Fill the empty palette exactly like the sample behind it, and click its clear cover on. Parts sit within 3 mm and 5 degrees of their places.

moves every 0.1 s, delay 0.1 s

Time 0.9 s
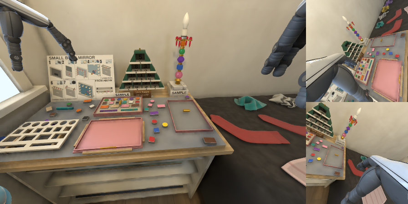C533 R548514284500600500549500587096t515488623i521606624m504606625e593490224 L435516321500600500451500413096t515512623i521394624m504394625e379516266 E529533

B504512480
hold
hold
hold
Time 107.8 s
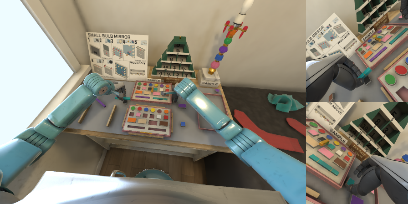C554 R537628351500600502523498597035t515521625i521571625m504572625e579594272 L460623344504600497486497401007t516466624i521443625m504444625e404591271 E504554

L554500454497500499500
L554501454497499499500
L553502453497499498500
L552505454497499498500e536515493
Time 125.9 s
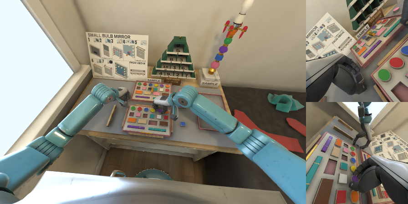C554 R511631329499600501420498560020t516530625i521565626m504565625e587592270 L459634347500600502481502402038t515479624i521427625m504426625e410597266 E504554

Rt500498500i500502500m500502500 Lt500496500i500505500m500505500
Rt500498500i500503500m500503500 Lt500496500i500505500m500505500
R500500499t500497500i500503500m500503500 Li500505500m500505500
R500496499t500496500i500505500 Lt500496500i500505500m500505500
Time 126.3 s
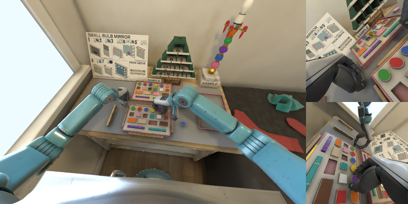C554 R511631329499600501420498560024t516528625i521566626m504567625e587592270 L459634347500600502481502402026t516474624i521433625m504432625e410597266 E504554

R501491500t500496500i500505500 L500498500t499496500i500505500m500505500
R503488502500502500500i500503500 L500492500t499500500i499500500m500505500
R509489505500506500500t500499500i500499500 L500485500t500497499i500502499m500501499e495494506
R522490513500514500500 L501482499500502500500t501491497i500504498m500502498e494493507
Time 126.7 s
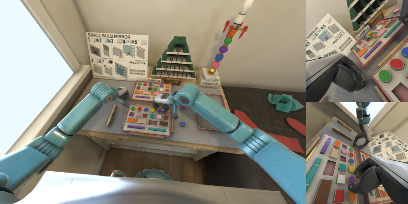C554 R512627329499600501421498561031t516524625i521571626m504569626e588591270 L459632347500600502482502402023t515474625i521436626m504437626e410597266 E504554

R536492520500522500500t500501500 L504482498499505500500t501485496i500508498m500502498
R549495527500530500500 L510486493499513500500m500504499
R558499531500536500500e515498491 L515489488498521500500m500504499
R562503533500539500500t499500500 L520494483497528501500t501488497i499508497
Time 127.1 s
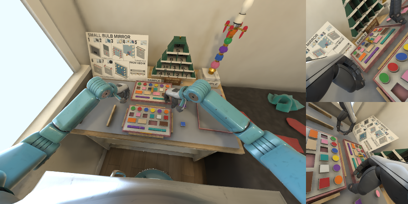C554 R529625338499600501448498585029t516524625i521569626m504569626e593591268 L462625345500600501469501405020t515471624i521436625m504435625e407594269 E504554

R562506533501539500500 L524496481497533500500m500505498
R554508529501534499500 L527499480497536500500
R544508524500527499500 L527500480496537500500
R528505516500518499500 L527501479496537500500
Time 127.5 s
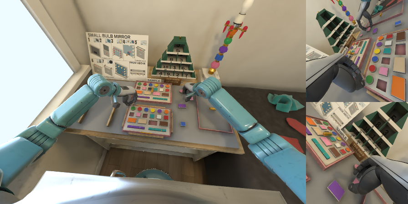C554 R553627351500600502497498600029t515525625i521569626m504569626e595591266 L472624337499600497428497431020t515471624i521436625m504436625e405590272 E504554

R514503508500509499500 L528503479496537500500
R505502503501504500500 L528506478497537500500
R501501501501501500500 L526508479497536501500
L522508482497531501500
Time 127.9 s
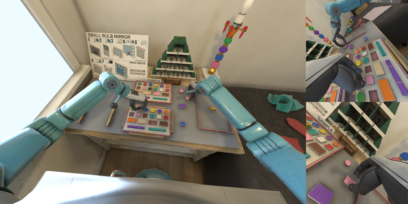C554 R559628355500600502511498599029t515525625i521569626m504569626e594591267 L484625328495600493403494478020t515471624i521436625m504436625e410588279 E504554

L518507486497525500500
L512506491498516500500
L507503495499508500500
L502501498500503500500
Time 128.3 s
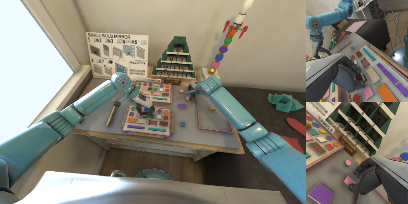C554 R559628355500600502510498599029t515525625i521569626m504569626e594591267 L490628322492599492401493510020t515471624i521436625m504436625e418587285 E504554

hold
hold
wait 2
Rt500495500i500505500m500505500 L499504499500501500500
R500501500t500493500i500507500m500508500 L499507499500503500500
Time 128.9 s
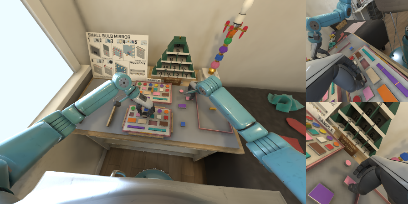C554 R559628355500600502510498599029t515525625i521569626m504569626e594591267 L491628322492599492401493512020t515471624i521436625m504436625e419587285 E504554

R501506499 L499506499
R501510499499501500500 L500504500
R501511499 L501502502
R499510500 L503501502500500499500
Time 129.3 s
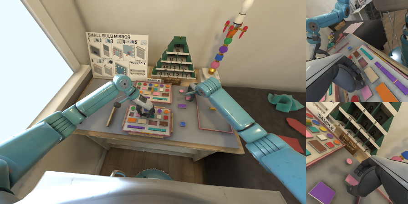C554 R559631354500600502511498599043t515518625i521576626m504577626e594591267 L490631322492599492401493514020t515471624i521436625m504436625e419588285 E504554

R500507500 L501502500504500494500
R500504500 L498503498507500490500
R500502500 L497502498506500493500
hold
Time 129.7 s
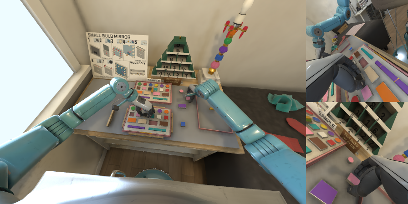C554 R559634354500600502511498599043t515518625i521576626m504577626e593592266 L491631322501600499401501514020t515471624i521436625m504436625e417589282 E504554

hold
hold
Rt500504500i500497500m500497500 Lt501491498i500506499m501503499
Rt500507500i500494500m500494500 Lt500497500i500502500m500501500
Lt500501500i500499500m500499500
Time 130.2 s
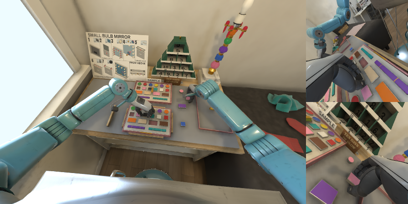C554 R559634354500600502511498599040t515519625i521575626m504575626e593592266 L491631322502600500401502514020t516472624i521436625m504436625e415590281 E504554

Rt500505500i500494500m500494500 Lt500502500
Rt500505500i500494500m500494500 Lt500502500i500498500m500498500
Rt500504500i500494500m500494500 L500500500t500502500i500499500
Rt500505500i500494500m500494500 L500496500
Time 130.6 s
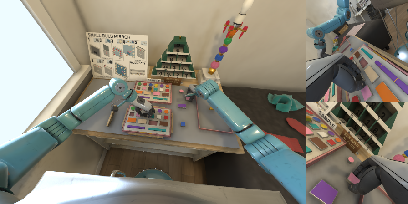C554 R559634354500600502511498599026t515526625i521567626m504568626e593592266 L491631322502600500401502514023t516473624i521434625m504435625e415590281 E504554

R500498500t500500499i500499500m500494500 L499490500t500502500m500499500
R500492500t500503499i500497499m501499499 L496488502500498499500m500498500
R499485500501500500500t501509497i500495498m501499498 L491489505500494499500
R496482498t501515496i500492497m500498498 L479491512500485500500i500499500
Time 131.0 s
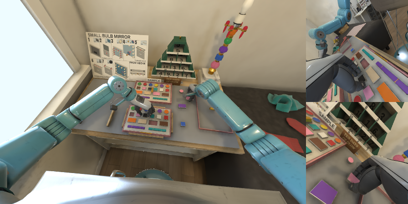C554 R559632354500600502511498599023t515526625i521565626m504564626e593592266 L490628322502600500401502513026t516475624i521434625m504433625e414589281 E504554

R492482494t501515497i499492498m500496499 L464492520500477500500
R480485485 L450493528500468500500
R466489476501500501500t501513497i499491498e493507496 L441495533500462500500i500499500
R452494466502500501500m500495498e486513492 L436497536500459500500
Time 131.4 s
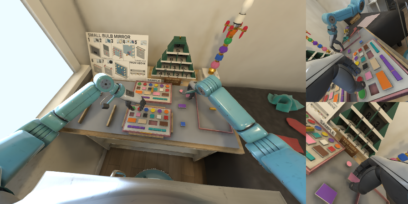C554 R555625351500600503511497599021t515529624i521565626m504565626e593592266 L476624330502600500402502481027t516475624i521433625m504432625e404587276 E504554

R444498459503500501500e478517490 L435499536500458500500
R441500456503500501500e472518490 L435501536500458500500
R440503456502500501500e467518490 L435503537500458500500
R440506457502500501500e463517489 L435506537500458501500
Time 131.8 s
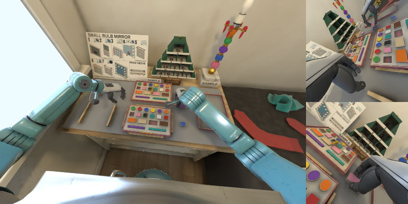C554 R533624335499600507511493599021t515528624i521564626m504565625e585598262 L449624345502600501430502428027t516475624i521432625m504432625e394584268 E504554

R441508458502500501500e462515488 L437509535500460501500
R449508462502500501500e465512488 L445509530501465501500
R459508470501500501500e471508489 L456508525501471501500
R474506481e481505493 L473507516500481501500
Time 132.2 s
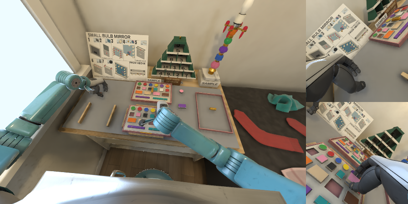C554 R509626318497599510512490599021t515528624i521564626m504565625e570605257 L423626360501600502480502402028t516475624i521432625m504432625e393584267 E504554

R486504490500500501500e490502496 L487504509500490501500
L496502504
R498500499
R500500500
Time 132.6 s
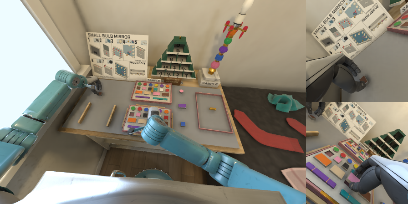C554 R501628312496599511512490599021t515528624i521564626m504565625e564606255 L415628364500600502499502400028t516475624i521432625m504432625e395584269 E504554

hold
hold
hold
R500503499 L500506499t500503500i500497500m500497500
R501506499 L500511498500499500500t500508500i500492500m500492500
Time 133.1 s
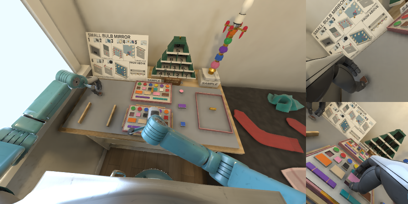C554 R501629312496599511512490599021t515528624i521564626m504565625e564606255 L415629364500600502499502400028t516475624i521432625m504431625e395585269 E504554

R501506499 L500512498
R501504499 L500510499
R501502498 L500508500
R502501497500501499500 L500505500
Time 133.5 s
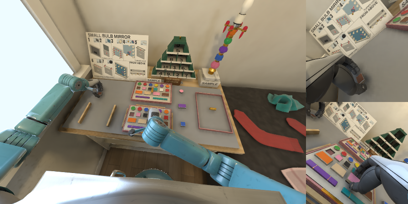C554 R501631312496599511512490599021t515528624i521564626m504565625e565607254 L415633364500600502500502400043t515482624i521424625m504424625e396586268 E504554

R501501500496501498500
R499502502491500496500
hold
R500501501497500499500
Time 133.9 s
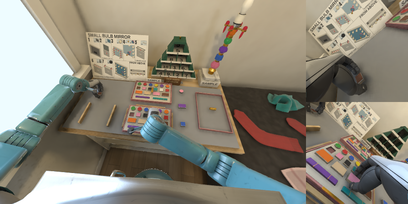C554 R502631311500600503512497599021t515529624i521564626m504565625e563606255 L415634364500600502500502400043t515482624i521424625m504424625e396586268 E504554

hold
hold
Rt501509498i500493498m500497499 Lt500497500i500502500m500503500
Rt500503499i500498499m500499499 Lt500495500i500505500m500505500
Rt500499500i500501500m500501500 Lm500505500
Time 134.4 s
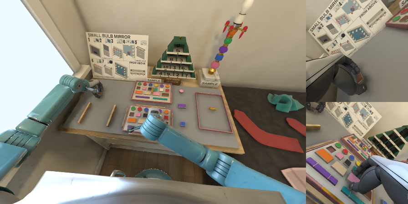C554 R502631312500600502512498599021t515528624i521565626m504565625e562606256 L415634364500600502500502400041t516481624i521425625m504425625e396586268 E504554

Rt500499500i500501500m500501500 Lt500496500i500504500m500505500
Rt500498500i500502500m500502500 Lt500497500i500504500m500505500
R500499499t500497500i500502500m500502500 Lt500497500i500504500m500505500
R500495499t500497500i500503500m500502500 Lt499497500i500504500m500505500
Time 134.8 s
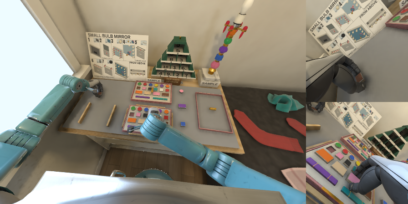C554 R502631311500600502512498599026t515526624i521567626m504568625e562606256 L415634364500600502500502400029t516476624i521431625m504433625e396586268 E504554

R500490500i500503500 Lt499497500i500504500m500505500
R500487501i500501500 Lt500496500i500504500m500505500
R500486500 L500498501t500496500i500504500m500506500
R504486501t500501500 L500492500t500501500i500505500m500500499
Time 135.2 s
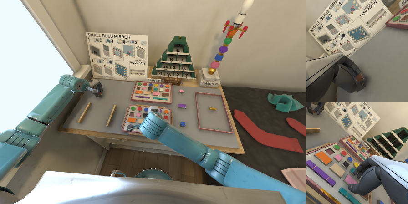C554 R502626311500600502512498599029t515524624i521569626m504569625e561605257 L415634364500600502500502400022t515474624i521436625m504437626e396586268 E504554

R510487503 L501485500t500498500i500501500m500502499
R525490507 L503482498500502500500t501492498i500503499m501503498
R541493510e534497501 L506482496500506499500t501486497i500505498m501504499
R557496514500501500500e548496498 L516485489499514498500t501485496i500507497m500505498
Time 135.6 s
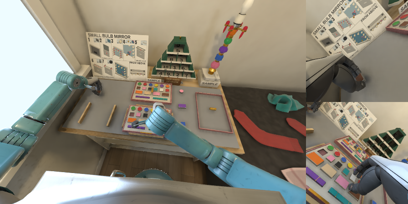C554 R509622313500600502512498599028t515525624i521569626m504569625e564605258 L416628363500600502497502400021t515474624i521437625m504438625e395585269 E504554

R568498517e555493492 L527489481499523498500i500508498
R573500518e557490487 L537494473500532498500m500506498
R574500518e555485484 L544497469500538497500
R574501518500501499500e552482483 L547499467499541496500
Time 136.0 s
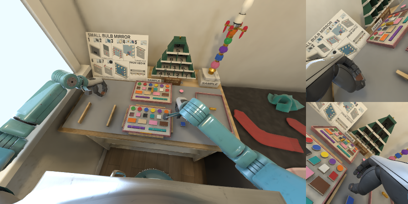C554 R542621321500600502513498599028t515525624i521569626m504569625e592600253 L431624353504600501455503411020t516472624i521437625m504438625e390582265 E504554

R574501519e549478482 L548500466499541496500
R573504519500501500500e544477481 L549501466500542496500
R571505518e538476482 L549502466500542496500
R562505515500501500500 L549506467499542496500
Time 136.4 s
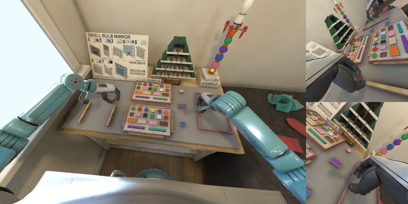C554 R569622328500600502514498599028t515525624i521569626m504569625e607593248 L448624340508600498416505446020t515472624i521437625m504438625e391582267 E504554

R550504512 L548508468499541496500
R532504508 L542508472499535496500
R517503504 L533507477499528497500
R506501501 L521506485499518498500
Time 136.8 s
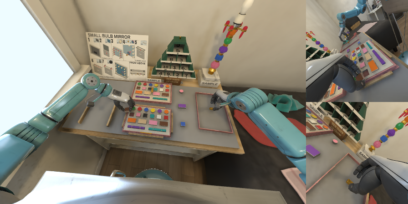C554 R587624333500600502515498599028t515525624i521569626m504569625e616586243 L467627327510599492401510498020t515472624i521437625m504438625e400586273 E504554

L511503493500510499500
L504501497
hold
L500501500
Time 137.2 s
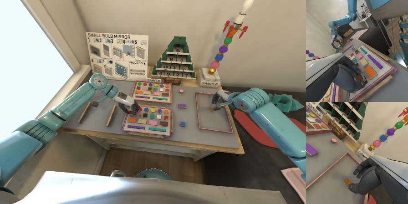C554 R588624333500600502515498599028t515525624i521569626m504569625e617586243 L472628324510599490401511511020t515472624i521437625m504438625e405587276 E504554

hold
hold
hold
R499506500 L500503500500504500500
R499511499 L500506500500506500500
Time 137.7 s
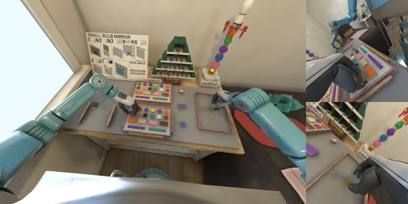C554 R588624333500600502515498599028t515525624i521569626m504569625e617586243 L472628324510599490401511511020t515472624i521437625m504438625e405587276 E504554

R499512499 L500506500500505500500
R500510500 L500503501
R500507500 L498502502
R500504500 L498501503501500501500
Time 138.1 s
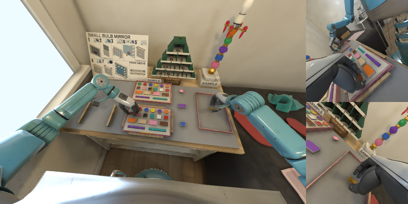C554 R588628333500600502515498599028t515525624i521569626m504569625e616587242 L472630324509599489402511517020t515472624i521437625m504438625e407587278 E504554

R500502500 L499501501506500504500
L502501498510500507500
L501501497508499506500
hold
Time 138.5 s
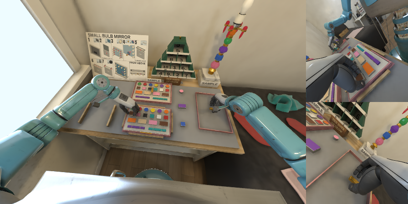C554 R588630333500600502515498599028t515525624i521569626m504569625e616587242 L471631325504600497402504518020t516472624i521437626m504437626e405587277 E504554

L500500500500500500500
hold
Rt500503500i500496500m500497500 Lt500490498i499506498m500504499
Rt500505500i500494500m500495500 Lt500497499i500502499m500502499
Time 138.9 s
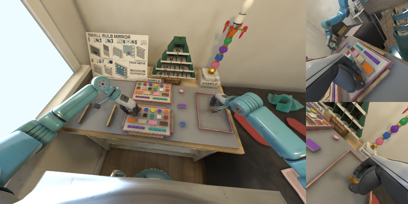C554 R588630333500600502515498599028t515525624i521569626m504569625e616587242 L471631325502600500402502518020t516472624i521437626m504437626e405587276 E504554

Ri500494500m500495500 Lt500501500i500499500m500499500
Rt500504500i500494500m500494500 Lt500501500i500499500m500499500
Rt500504500i500494500m500494500 Lt500502500i500498500m500498500
Rt500504500i500494500m500494500 Lt500503500i500498500m500498500
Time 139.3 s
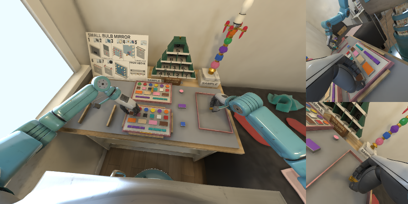C554 R588630333500600502515498599016t515531624i521562626m504562626e616587242 L471631325502600500402502518023t516473624i521435626m504436626e405587276 E504554

Rt500504500i500493500m500494500 L499499500i500498500m500498500
Rt500504500i500493500m500494500 L499495500t500503500m500498500
Rt500501500i500497499m500499500 L500489500t500501500i500498500m500497500
R499500500t501508497i500494497m501498498 L501480500t500499500i500499500
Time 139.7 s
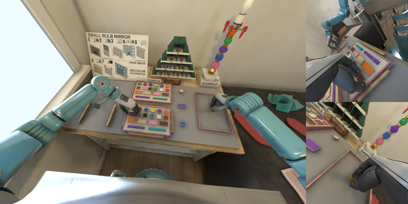C554 R588630333500600502515498599009t515532625i521556627m504557626e616587242 L471630325502600500402502518027t516476624i521433626m504434626e405587276 E504554

R499499500t502516494i499491495m501497497 L500473501
R500490500t502520493i499488495m501494497 L498471502500498500500
R500479500501500500500 L494473506500495500500m500500499
R497474500501499500500 L486478515500488500500
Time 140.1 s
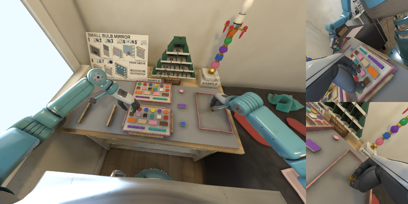C554 R587628333500600502515498599007t515534624i521556625m504557625e616587242 L471620325502600500401502517028t516475624i521432626m504431626e403584278 E504554

R493474499500497500500t502517494i499487495 L477485525499480501500
R483479497500491500500 L467491535499472501500
R472485496500486500500 L461495542500466501500
R461492494500481500500 L458498544500464501500
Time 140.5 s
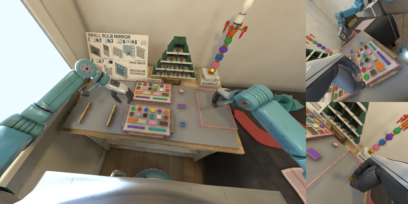C554 R584618332500600503509497600007t515534624i521556626m505557625e618584244 L462613335501600499401501489028t516475624i521432626m504432625e399580278 E504554

R454496493500477500500 L459500544500465501500
R450498492499474501500 L464501539500469501500
R449499492499474501500 L472501531501474501500
R449500492500475501500 L482500520501483500500
